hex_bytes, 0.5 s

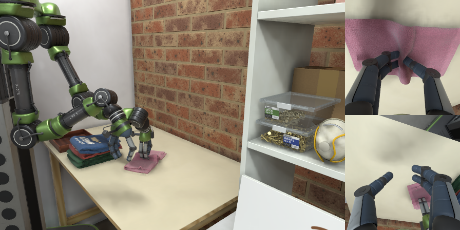R -196 425 926, 0 100 0, -85 0 52, 40, tips 0 -29 145, 12 28 147, -12 28 146. L -135 556 1212, 0 100 0, 34 0 94, 4, tips 0 9 144, 12 -13 146, -12 -11 146. Base. Camera 587, 0 27 96, 100 0 0

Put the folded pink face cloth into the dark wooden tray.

800800800800800800AE58008008008008008008008008008007FE637800800800FFF800800800800800800800800800800800800
